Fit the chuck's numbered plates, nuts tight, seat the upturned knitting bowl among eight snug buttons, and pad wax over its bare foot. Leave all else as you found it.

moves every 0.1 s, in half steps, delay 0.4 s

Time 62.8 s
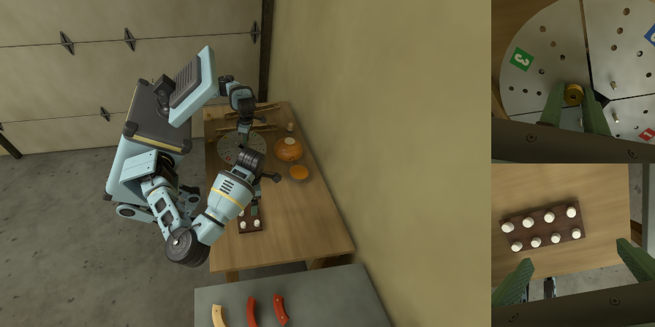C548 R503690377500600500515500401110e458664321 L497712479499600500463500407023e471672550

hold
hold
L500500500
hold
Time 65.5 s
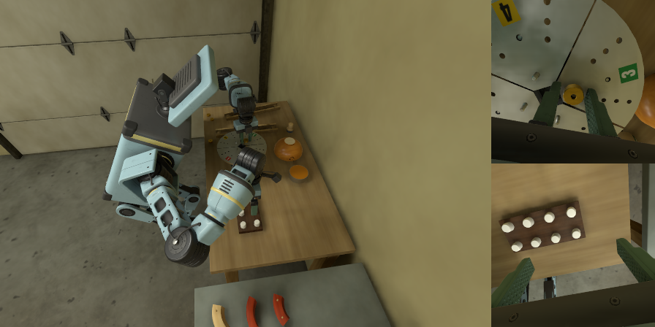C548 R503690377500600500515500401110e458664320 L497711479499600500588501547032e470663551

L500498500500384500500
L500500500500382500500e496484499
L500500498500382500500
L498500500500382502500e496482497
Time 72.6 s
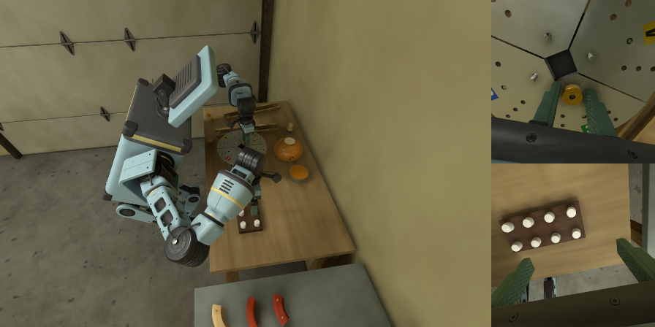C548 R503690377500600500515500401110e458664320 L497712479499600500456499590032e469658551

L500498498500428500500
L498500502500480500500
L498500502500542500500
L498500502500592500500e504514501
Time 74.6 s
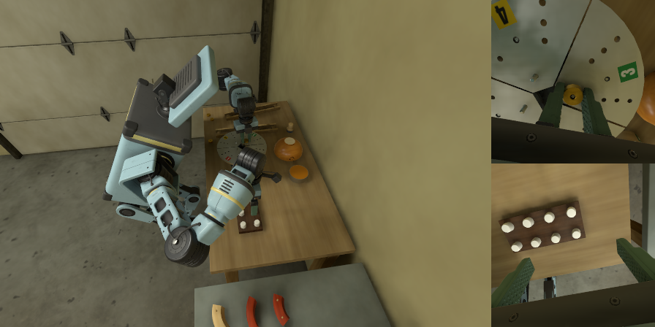C548 R503691377500600500515500401110e458664320 L497711479499600500597501524023e470663551

L496500499498618500500
L496500499498618500500
L496500499500620500500
L496500501500618500500e500506502
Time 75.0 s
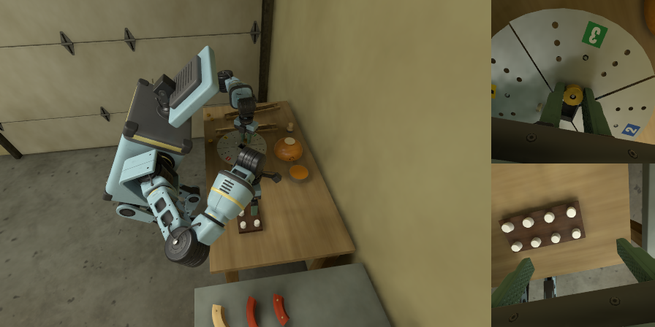C548 R503690377500600500515500401110e458664321 L498712479499600500580501440023e470666551

L496500501498618500500
L496500501498618500500
L496500501500618500500e500506502
L496500501500610500500
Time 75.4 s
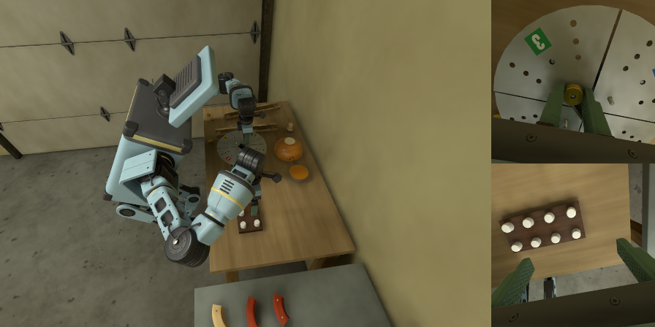C548 R503690377500600500515500401110e458664320 L498712479499600500504500400023e471669551

L495500503500570500500
hold
hold
hold
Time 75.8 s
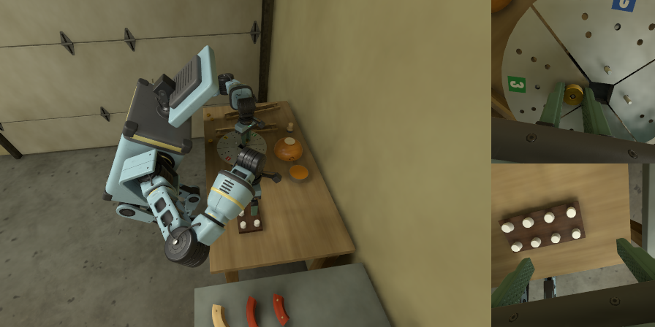C548 R503690377500600500515500401110e458664320 L498712479500600500426500433023e471670551

L498500502500500500500
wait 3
L500500500500500500500
hold
hold
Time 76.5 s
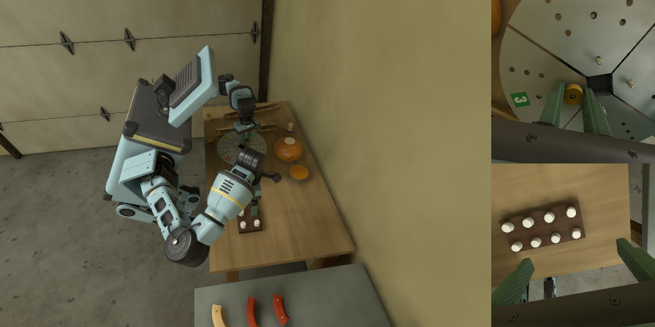C548 R503690377500600500515500401110e458664320 L498712479500600500413500450023e471671551

hold
L498500502500500500510
L497500504502494500509
L497500504502454502500
L498500500500408502500
L500502500500386500500e497490504
L500500500500384500500
L500498500500384500500
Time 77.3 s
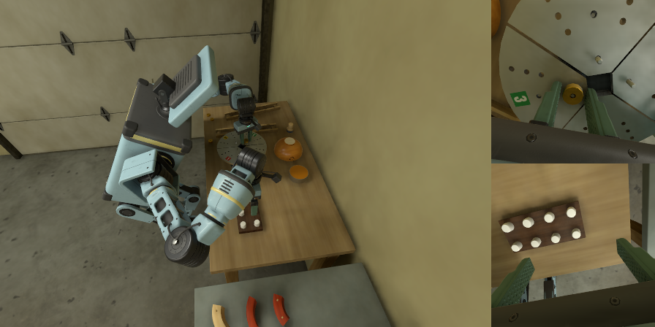C548 R503690377500600500515500401110e458664320 L497712479500600500414500449032e471671551

L500500498500382500500e500492498
L500500500500380500500
L500500500500382500500e497490504
L500500500500382502500
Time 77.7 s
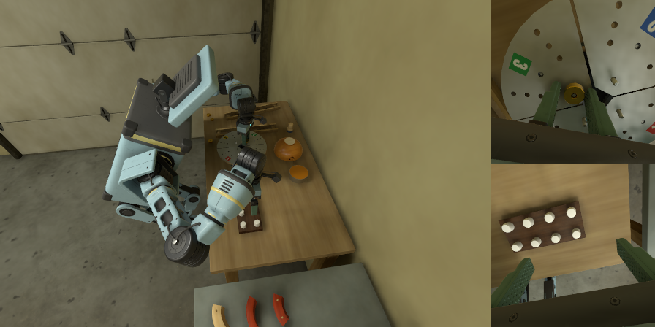C548 R503690377500600500515500401110e458663320 L497712479499600500474500403032e471669551

L500500500500382502500e498486502
L500500500502384502500
L500500500502382500500
L500500500500382500500e498488502
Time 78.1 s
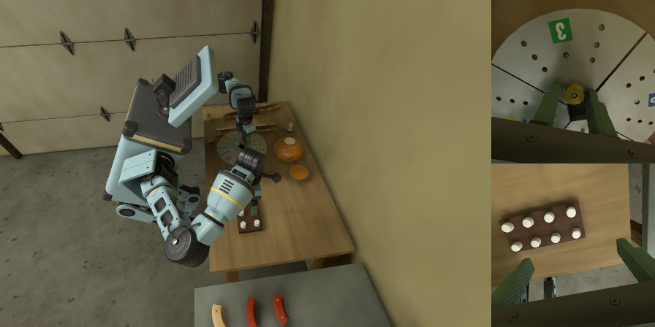C548 R503690377500600500515500401110e458664320 L497712479500600500558500419032e470668551

L500500500500382500500
L500500500500382500500
L500500500500382502500e496486499
L500500500500382502500
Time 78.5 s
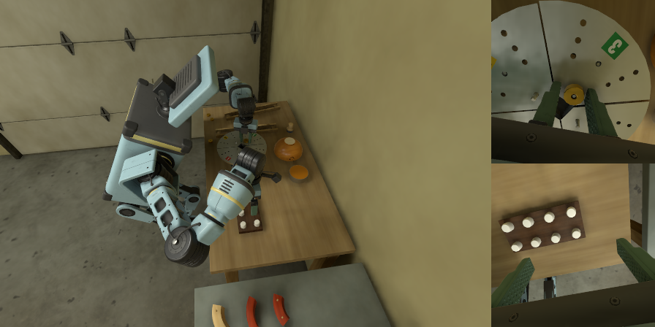C548 R503690377500600500515500401110e458664320 L497712479499600500600501493032e470665551

L500500500500382500500
L500500500500382500500e498486498
L500498500500382500500
L500500500500384500500e496482499
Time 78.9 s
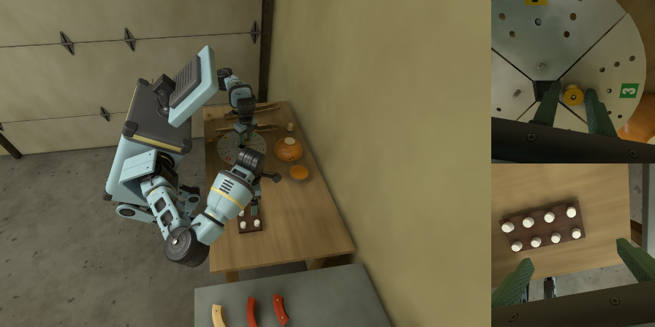C548 R503690377500600500515500401110e458664320 L497712479499600500569500572032e470663551

L500502500500382502500
L500498500500382502500
L500498498500382500500e497478495
L500500498500382500500
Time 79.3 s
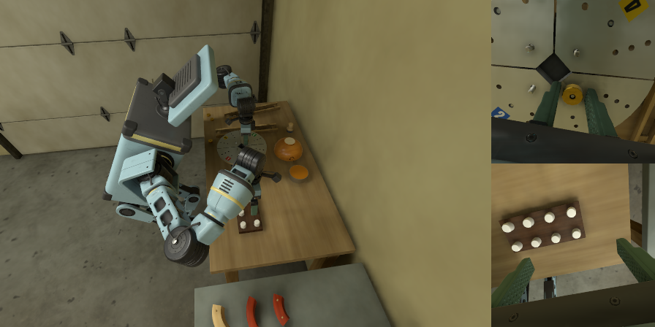C548 R503690377500600500515500401110e458663320 L497711479500600500488500599032e469660551

L500500500500388500467
L500500500500428500500
L500500500500480500500
L498500500500542500500e500502500
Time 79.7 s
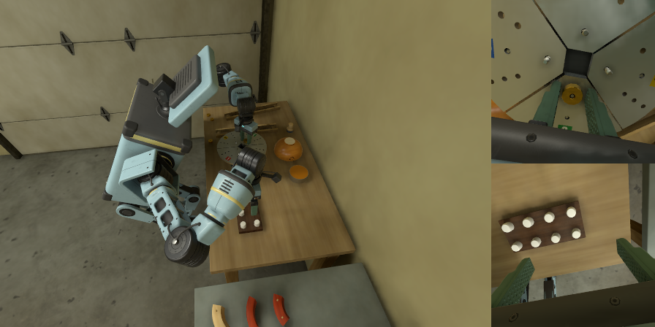C548 R503690377500600500515500401110e458664320 L497712479499600500416499554032e468656551

L498500502500592500500
L498500502500614500500
L498500502500620500500e504516501
L498500502500620500500
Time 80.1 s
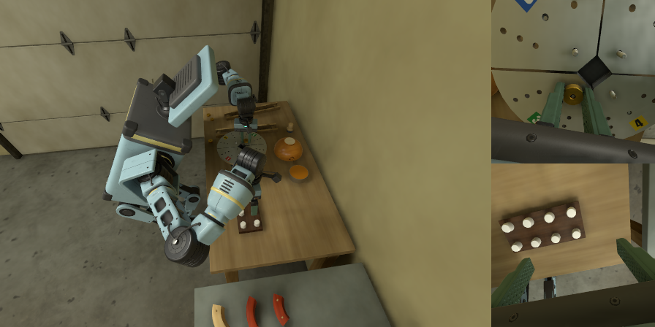C548 R503690377500600500515500401110e458664320 L497712479500600500400500504024e468654551

L498500500500620500500
L498500500500620500500e502512502
L500500500500620500500
L500500500498620500500
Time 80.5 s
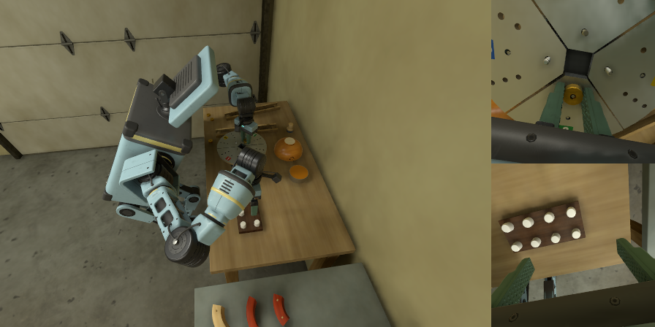C548 R503690377500600500515500401110e458664320 L497712479499600500431499572023e469657551

L500500500498618500500e501516504
L498500500498618500500
L498500500498616500500
L498500500498618500500e502512500
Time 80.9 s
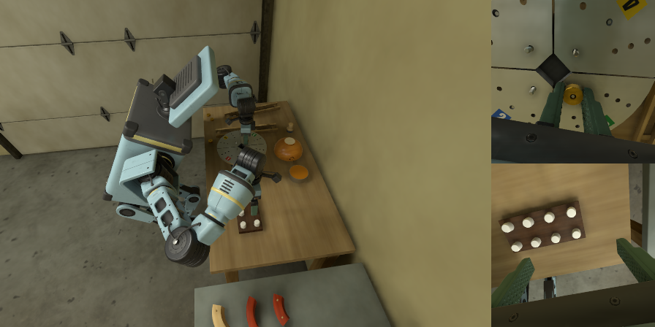C548 R503690377500600500515500401110e458664321 L497712479499600500512500599023e469660551

L498500500498618500500
L498500500498618500500e500506502
L498500500498618500500
L498500500500618500500
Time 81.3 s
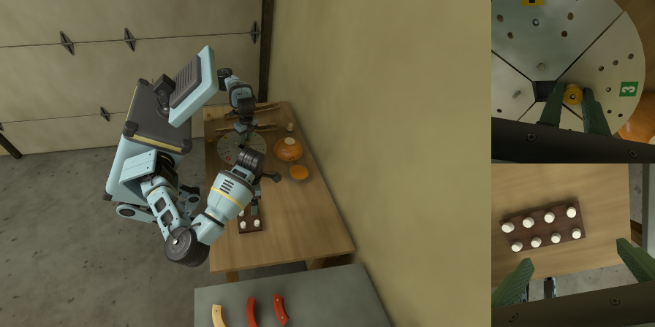C548 R503690377500600500515500401110e458664320 L497712479499600500584501554023e470664551

L498500500500618500500
L498500500498618500500e500506502
L498500500498618500500
L498500502498618500500
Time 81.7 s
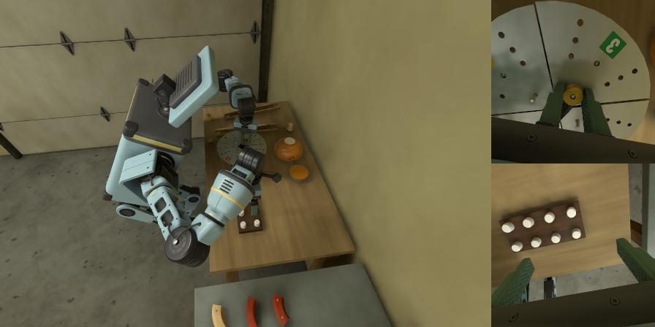C548 R503690377500600500515500401110e458664321 L497712479499600500595501469023e470666551

L496500501498618500500
L496500501498618500500e500508502
L498500502500618500500
L498500502500618500500
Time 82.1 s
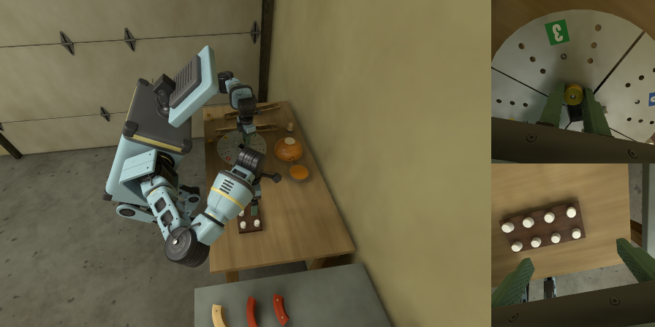C548 R503690377500600500515500401110e458664320 L498712479499600500536501407023e471668551

L498500502500610500500e500506502
L498500502500568500500
L498500502500524500500
L497500504500504500500
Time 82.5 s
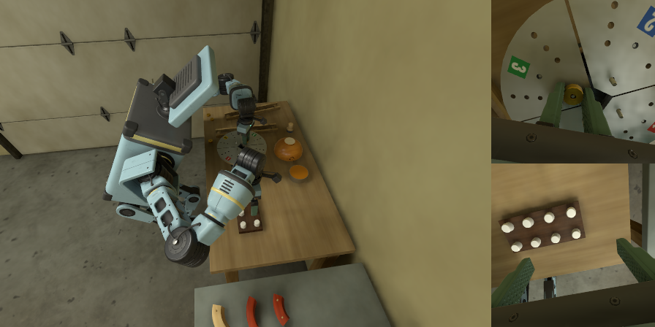C548 R503690377500600500515500401110e458664320 L498712479499600500451500413023e471670550

hold
L500500500
hold
hold
